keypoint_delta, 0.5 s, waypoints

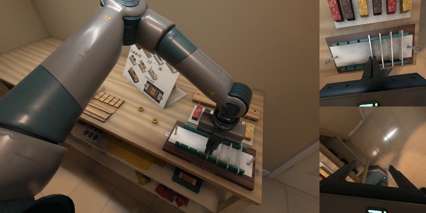R 576 437 139, 0 100 0, 22 0 -98, 128. L 186 508 266, 0 100 0, 89 0 -45, 3. Base. Camera 563, 0 71 70, 100 0 0

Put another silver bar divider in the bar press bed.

R500500500 L500486500514500493484500509 B500500500
